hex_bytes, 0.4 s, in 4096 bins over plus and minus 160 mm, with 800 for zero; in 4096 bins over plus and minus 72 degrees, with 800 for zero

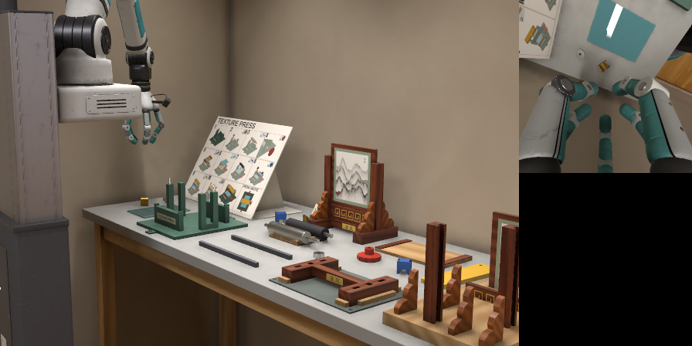R -367 279 2242, 0 100 0, -99 0 -11, 42, tips 0 -29 147, 27 -9 147, 17 23 147, -17 23 147, -28 -9 147. Base. Camera 494, 0 17 99, 100 0 0

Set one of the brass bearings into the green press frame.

7FE7FDA2B800800800BC2800800800800800800800800800800800800800800800800800800
